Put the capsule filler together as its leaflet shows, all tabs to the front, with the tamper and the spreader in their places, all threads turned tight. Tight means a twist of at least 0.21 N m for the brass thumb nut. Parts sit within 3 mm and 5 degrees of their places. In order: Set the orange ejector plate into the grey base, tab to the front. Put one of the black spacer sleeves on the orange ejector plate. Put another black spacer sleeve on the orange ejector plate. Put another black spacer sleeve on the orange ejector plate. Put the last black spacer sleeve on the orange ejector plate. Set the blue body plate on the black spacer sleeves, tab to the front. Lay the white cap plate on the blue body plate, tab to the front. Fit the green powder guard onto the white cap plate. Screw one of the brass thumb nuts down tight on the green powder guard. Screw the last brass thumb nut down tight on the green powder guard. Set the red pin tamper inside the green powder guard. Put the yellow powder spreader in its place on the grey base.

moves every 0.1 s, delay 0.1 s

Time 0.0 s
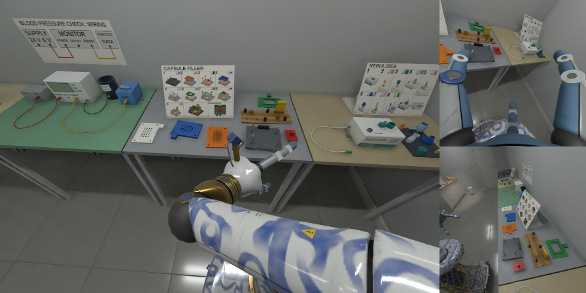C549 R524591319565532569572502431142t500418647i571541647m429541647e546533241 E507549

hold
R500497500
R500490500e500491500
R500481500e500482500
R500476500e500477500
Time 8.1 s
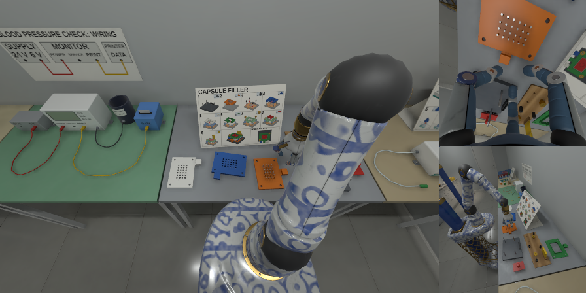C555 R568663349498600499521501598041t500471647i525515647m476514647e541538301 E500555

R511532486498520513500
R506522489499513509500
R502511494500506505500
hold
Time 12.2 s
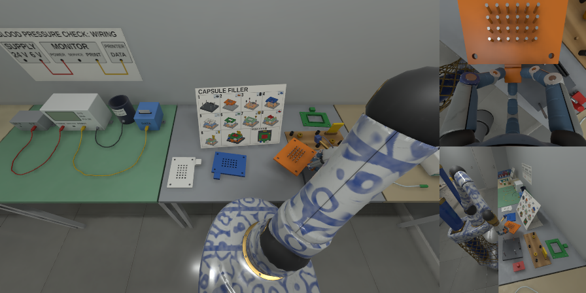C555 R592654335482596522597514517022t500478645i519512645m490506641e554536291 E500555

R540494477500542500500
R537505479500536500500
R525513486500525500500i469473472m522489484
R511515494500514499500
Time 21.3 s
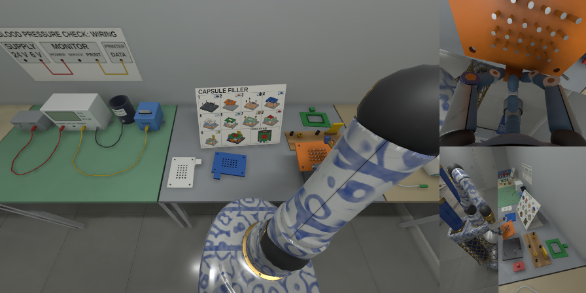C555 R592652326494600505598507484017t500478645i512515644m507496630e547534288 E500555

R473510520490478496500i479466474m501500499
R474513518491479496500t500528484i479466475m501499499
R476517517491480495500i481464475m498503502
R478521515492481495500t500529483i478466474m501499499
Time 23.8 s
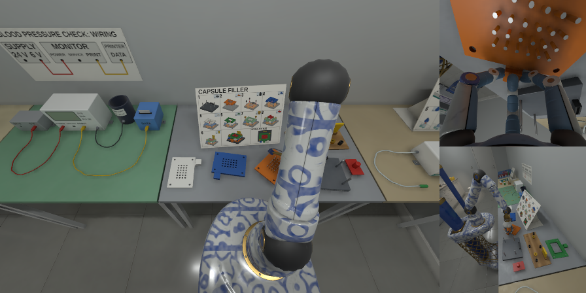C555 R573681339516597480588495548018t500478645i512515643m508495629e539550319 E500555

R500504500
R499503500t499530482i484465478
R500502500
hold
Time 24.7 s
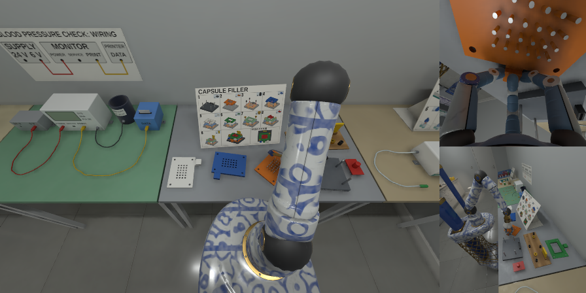C555 R574683339515597480588496548018t500478645i512515644m508495629e540551321 E500555

R500502500t499530481
R500499500t499530481i486464479
Rt499529482
Rt498530481
Rt498530481
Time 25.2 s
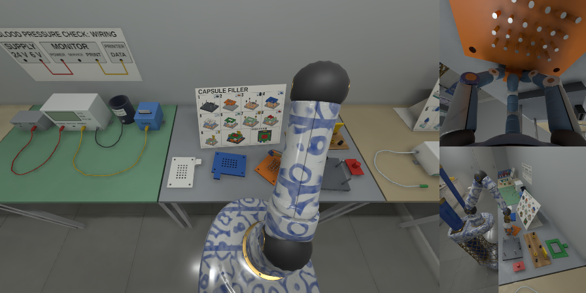C555 R574683339515597480588496548018t500478645i512515644m508495629e540551321 E500555

Rt498530481
Rt498530481i487464480
Rt499528483i486466480
R500500500500500500500t499515493i491482492
Rt500499500i499500500
Ri501500500m499501500
Rt500499500i502500500m498501501
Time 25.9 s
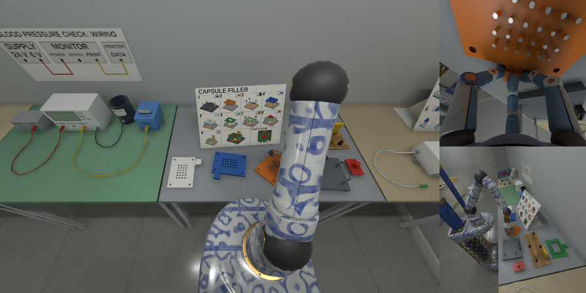C555 R574683339516597480588496548020t500476646i512517644m508495629e540551321 E500555

Rt500499500i502500500m497502501
Rt500497500i504500501m494504504
Rt500494500i509501502m481511511
Ri512499502m477513513
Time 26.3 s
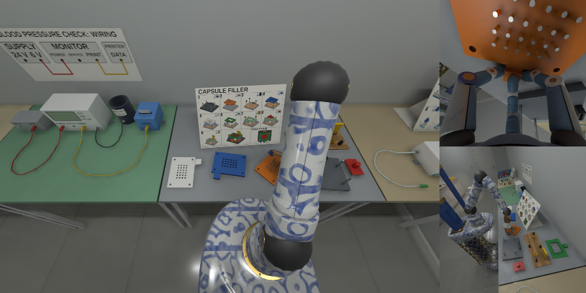C555 R574683339515597480588496548020t500474646i516517645m504498632e540551321 E500555

Rt500498501i508498502m474515514
Rt500501501i506499502m473515513
R500497499i506498502m473515511
R500489499i507498501m473515510
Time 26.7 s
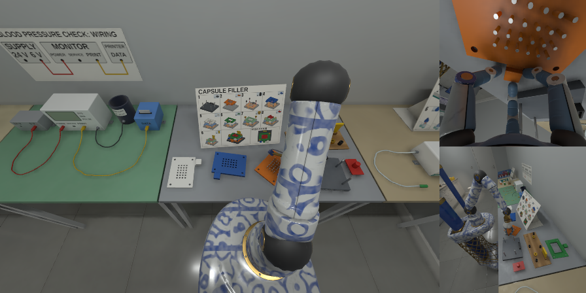C555 R574682339516597480588496548034t500471647i521517646m484509642e540551321 E500555

R501481499505504505500i506497500m493504502
R502477497513510513500i502499500m506497499
R505484495519514518500i498500500m510495498
R506496494520515518500
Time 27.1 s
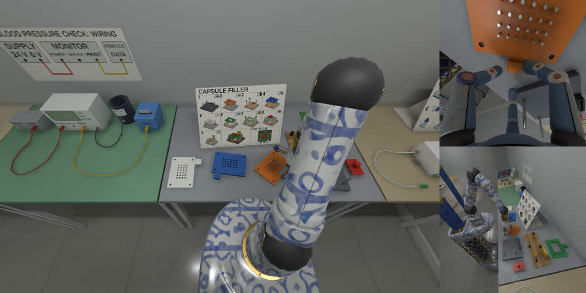C555 R573675338503600491592501540047t500471647i528514647m470517648e545545312 E500555

R505504495517512514500m503498499
R504505496513508509500
R502504498507505505500
hold
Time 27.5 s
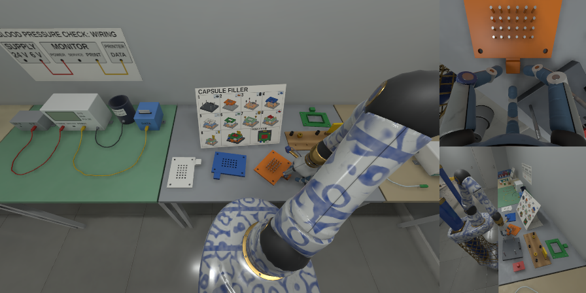C555 R575676337487598513596509527042t500471647i525515647m475515647e561542299 E500555

hold
hold
hold
R498506502501499500500
R497513504501498501500
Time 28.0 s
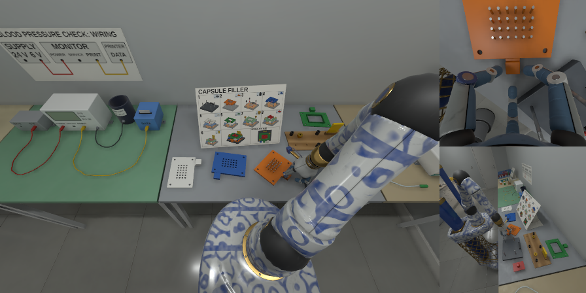C555 R575677337486598514596510526042t500471647i525514647m475514647e563543298 E500555

R498516503
R499515501500499500500
R500509500
hold
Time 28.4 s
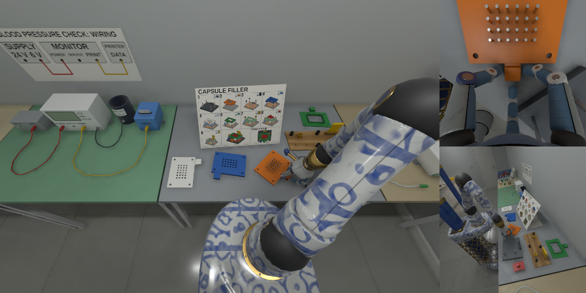C555 R574682338485598515595511528042t500471647i525514647m475514647e568546301 E500555

hold
Rt500503500i497498500m502499500
Rt500509500i492496500m507497500
Rt500504499i495497498m504498499
Rt500513495i484491492m516491493
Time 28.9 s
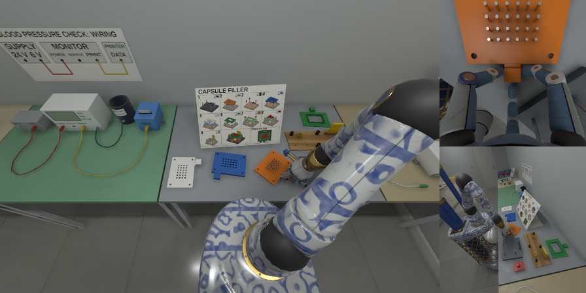C555 R574683338485598515595511528036t500475647i523513647m478513646e568547301 E500555

Rt500523487i471483480m527484482
Rt500530482i465478472m532482475
R500499500501500501500t500528483i466477473m526485479
R500498499503500504500t500525486i469477477m523487484
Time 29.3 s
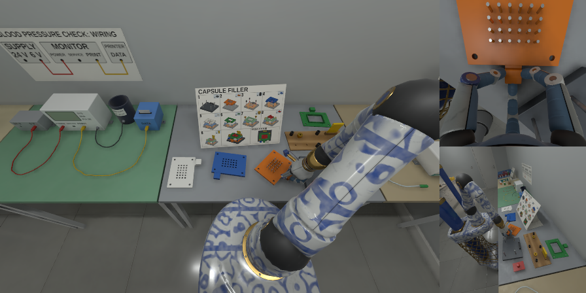C555 R574683338485598515595511528023t500479645i518514645m488507642e569547301 E500555

R501495498505500506500t500519490i476480484m516491490
R501484499504501504500t500520490i476480483m517491489
R501471500502503502500i475479482
R503454499501511501500t500519491i477480484m515492491
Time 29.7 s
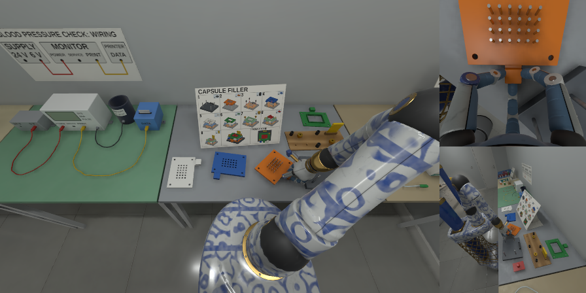C555 R574680338480596519595514528023t500478645i519513645m488507642e571546296 E500555

R509442496501519500500t500522488i473478480m519490488
R525447488501527500500t500526485i470477476m522489484
R543460482500532500500t500528483i467475473m525487482
R557474479500534501500
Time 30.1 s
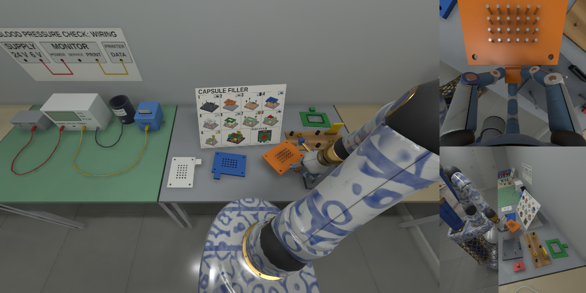C555 R579660336486596525599514504023t500478645i519512645m488507642e556535284 E500555

R560484477500533501500
R558493477500528500500
R551500480500522499500
R534508487500515499500i468474472
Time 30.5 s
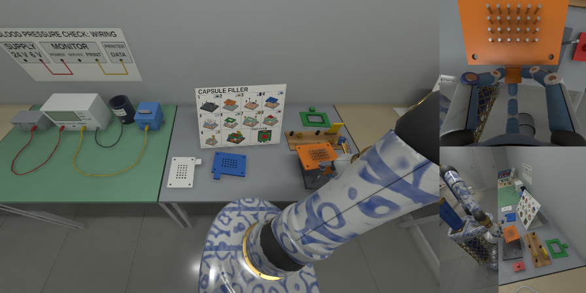C555 R603652327497596529590515460022t500478645i519512645m489507642e556534280 E500555

R516512494500508499500
R505509498
hold
R500500500
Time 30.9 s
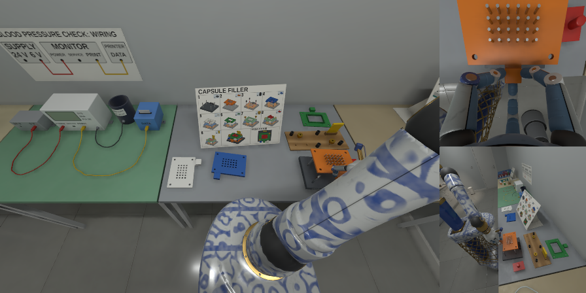C555 R612656324502596528584514447022t500478645i519512645m489507642e561536282 E500555

hold
hold
Ri468473472m523488483
R500499500501501500500
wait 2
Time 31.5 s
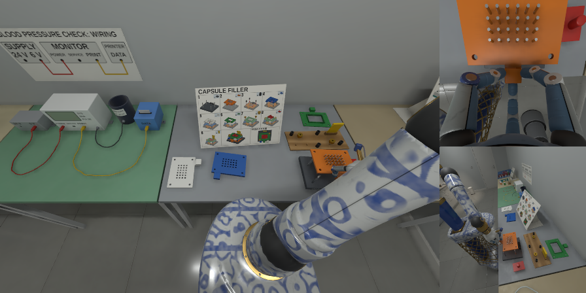C555 R612656324502596528584514447022t500478645i519512645m489507642e561536282 E500555

hold
R499500500
R498500499500500501500e504500494
R497500499500499502500t500529483i468472471m523489484e507501489
R497500499500499502500e509501485
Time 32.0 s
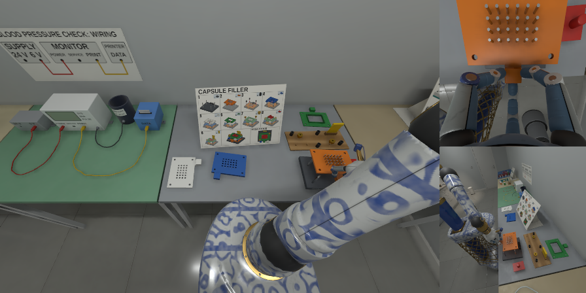C555 R612657323501596528583515446022t500478645i520512645m489507642e562536281 E500555

R498498500e509501482
R499495500e508500480
R501493500e506500479
R502491501501501499500e504500481
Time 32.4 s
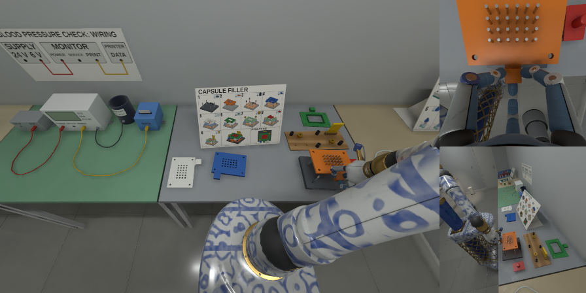C555 R611656323500596527583515447022t500478645i520512645m489507642e565537274 E500555

R503491501502501498500t501529482i467472470m522489484e502500484
R503493501e501500488
Re501501494
Rm521489485
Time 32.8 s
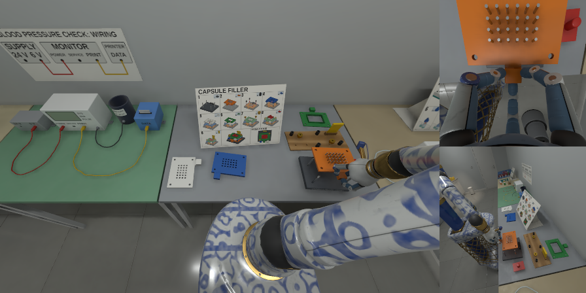C555 R612653324502596528583514446022t500478645i520512645m489507642e566536268 E500555

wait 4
Rt501529482i468471470m521490486
hold
hold
R500503497
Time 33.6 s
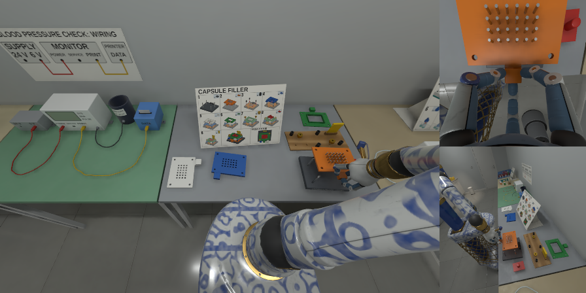C555 R612653324502596529583515446023t500478645i520512645m489507642e566537268 E500555

R501507495500500499500
R502510493500501499500
R502510493i468471471m520490487
R501509493500501500500t501530481
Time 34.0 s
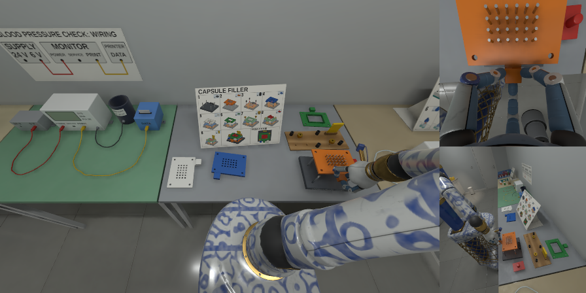C555 R613656322502596528583514446023t500478645i520512645m489507642e568537268 E500555

R501508494
hold
hold
R500499500t501529482m519491488
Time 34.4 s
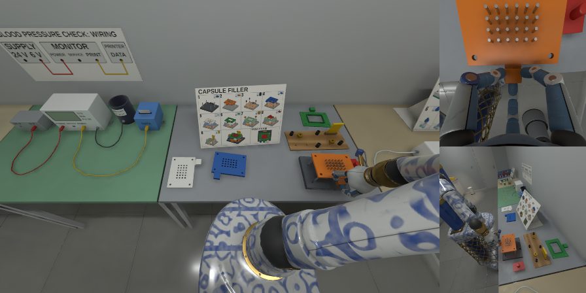C555 R613659320503596528583514445023t500478645i520512645m489507642e570538267 E500555

hold
R500499500500500500500
Rt501530481i469470470
R500499500
Rt501529482i469470471m518491488
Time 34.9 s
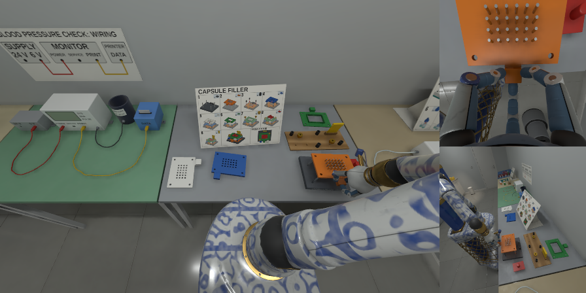C555 R613659320503596527583513445023t500478645i520512645m489507642e570538267 E500555

Rt501528483
hold
Rt501529482m517491489
R500501499501501500500
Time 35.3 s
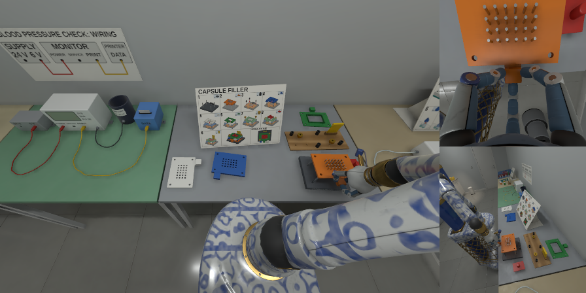C555 R613659320503596527583513445023t500478645i520511645m489507642e570538267 E500555

R500502498
R500504499501501500500
R500505500
R500505501
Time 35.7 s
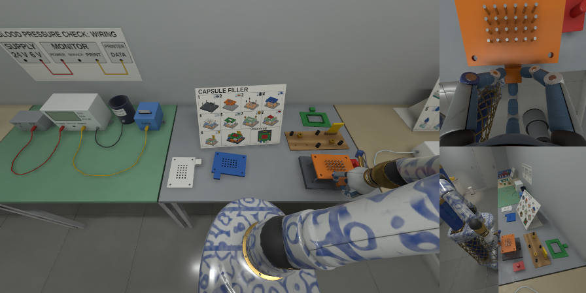C555 R613660319503596528582514444023t500478645i520511645m489507642e571539267 E500555

R500504500t501528483m516491490
R500504500t501529483
R500505500t501529482
R500505500
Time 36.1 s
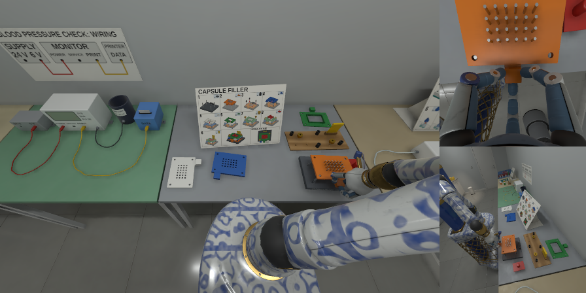C555 R613662320503596528582514444023t500478645i520511645m489507642e572540267 E500555

R500504500
R499502500t501529483
Rt501529483i469470470m515492491
Rt501529482
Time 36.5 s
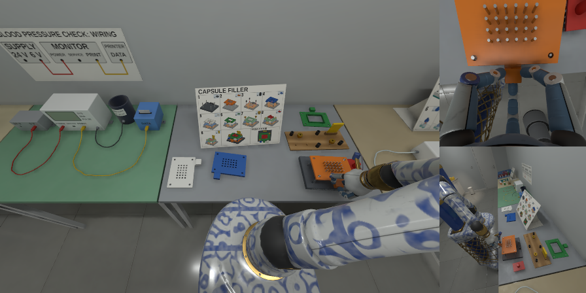C555 R613664320503596528582514444023t500478645i520511645m489507642e574540268 E500555

Rt501529482
R500500500t501529482
R500506500t501529482
R500514500t501529482
R500520500t501529482
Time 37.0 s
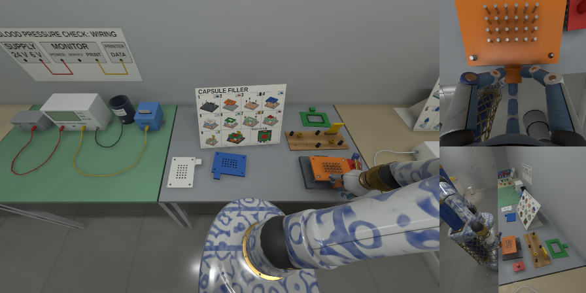C555 R613666320503596528582514444023t500478645i520511645m489507642e575541268 E500555

R500522500t501529483m514492492
R500521500t501529482
R500518500t501529482
R499513500t501529483
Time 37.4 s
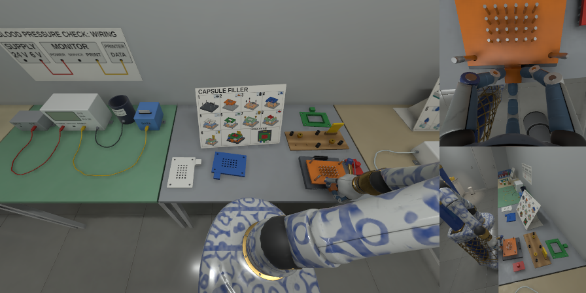C555 R613675320503596528582514444023t500478645i520511645m489507642e581545270 E500555

R499508500t501528483
R500504500t501529482i470470470
Rt502529482
Rt502529482m513493492
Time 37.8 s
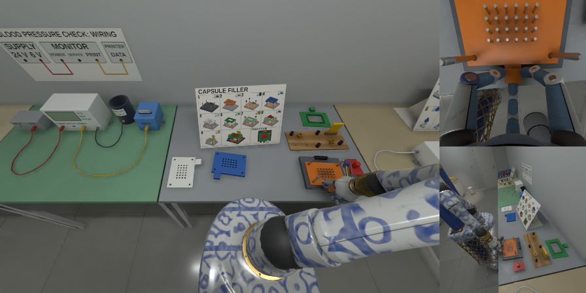C555 R613678320503596528582514444023t500478645i520511645m489507642e584548271 E500555

Rt502529482
R500500500500500500500t501525486i469475474m511494494
Rt501511496i487489493m505497498
Rt500499500i500500501m500500501
Rt500499500i501500500m499501500
Rt500499500i501500500m498501500
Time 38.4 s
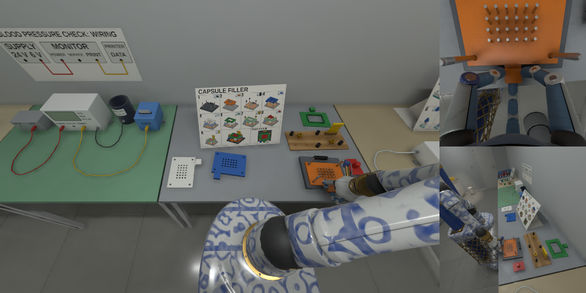C555 R613678320503596528582514444025t500477646i521512646m489507642e584548271 E500555

Rt500499499i501500499m498501500
Rt500497499i503501499m497502500
hold
Rt500498500
Rt500499501i501501501m493504502
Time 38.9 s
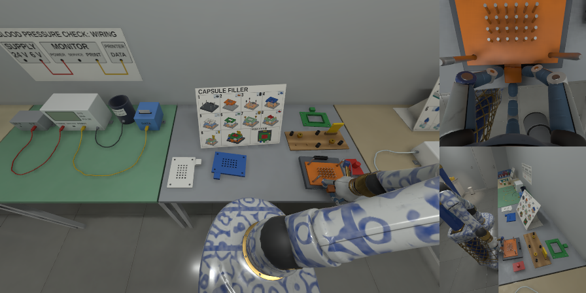C555 R613678320503596528582514444032t500473645i524514645m486509642e585548271 E500555

Rt500499501m492504503
R500492500t500498501i501501501m492504503
R500483500m494503503e489491493
R500471500
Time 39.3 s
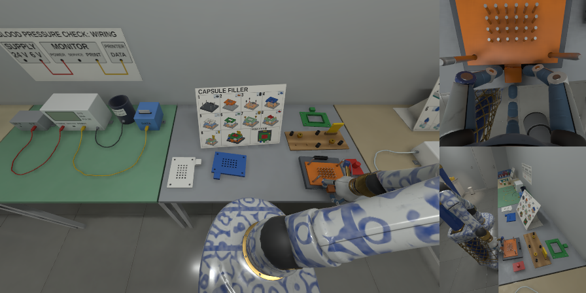C555 R613677320503596528582514444040t500471646i525515646m478513645e584547271 E500555

R500463499
R499467500
R499478500
R500489501
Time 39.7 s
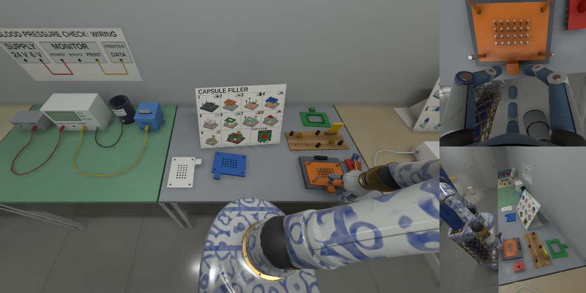C555 R613664319503596528582513444043t500470646i526515647m475515647e574541267 E500555

hold
Rm499500500
hold
Rt500500501i499499500m502499500
R501501510500497499500t500504501i496498500m505498500
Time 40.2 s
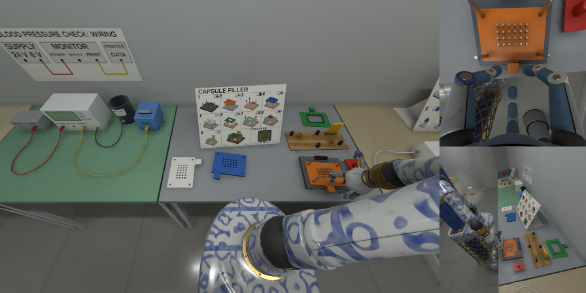C555 R613662320503596528582514444043t500470646i526515647m474515647e572539267 E500555

R503502523500493498500
R504503543499485494500t500506500i496498500m504497500
R505505558499476491500t500504499i497498499m504497499
R505505568500468488500t500512495i486492494m514492493e520518532
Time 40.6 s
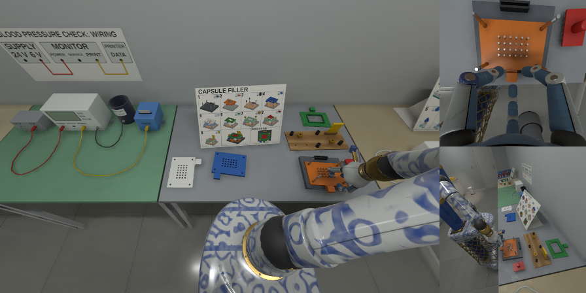C555 R614662329503596528588510453034t500475647i522513647m479513647e575541272 E500555

R506506570502464487500t500501500i500499500m501500500
R506507569504463486500i502501502m497502502
R506509569506463486500
R505512565507467489500
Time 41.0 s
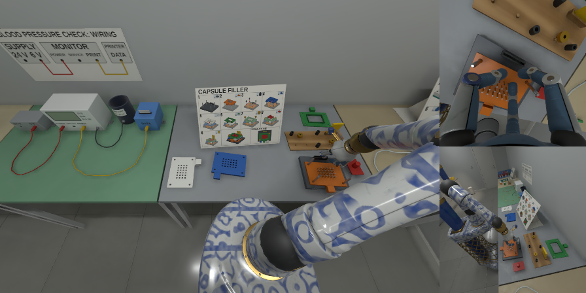C555 R617665357506595531600494500025t500479646i518510646m483510645e584550286 E500555

R505514557506473492500
R504515540505482494500
R502515524504490496500
R501510510503496498500
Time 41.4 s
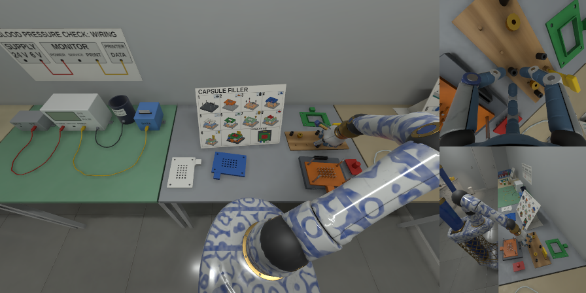C555 R618671380503592540591481537029t500478647i520511647m481511647e592564295 E500555

hold
hold
R500499499500500500500
hold
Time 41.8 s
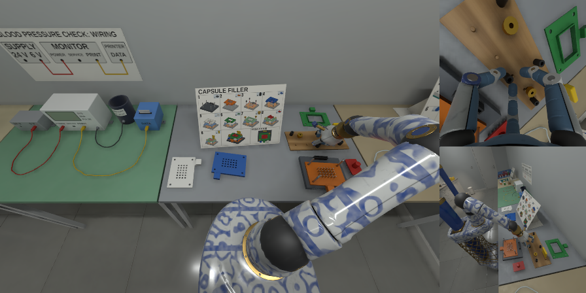C555 R619673383503591542589479540029t500478647i520511647m481511647e594566297 E500555

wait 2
R505502498
R509506496
R509511496
R505515498
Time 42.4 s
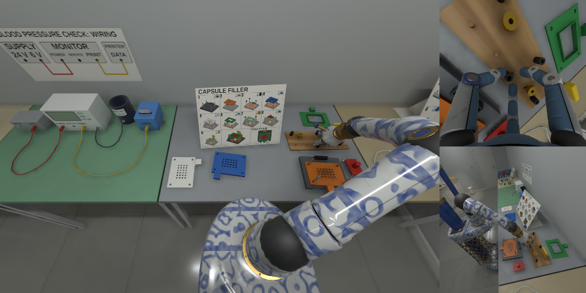C555 R620674382503591542589479540029t500478647i520511647m481511647e595567296 E500555

R502514499
R501512500
R501506499
R500502500
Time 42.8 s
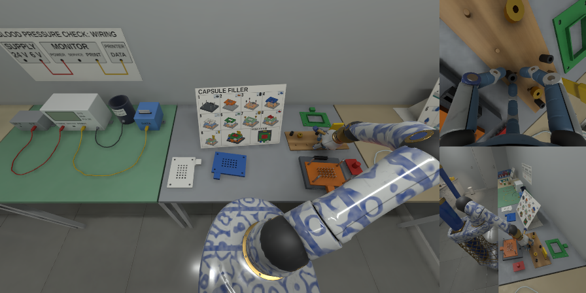C555 R622680382502591542589479540029t500478647i520511647m481511647e597571297 E500555

hold
hold
R500500500t500503500i497498500m503498500
Rt500505500i495497500m505497500
Rt500505500
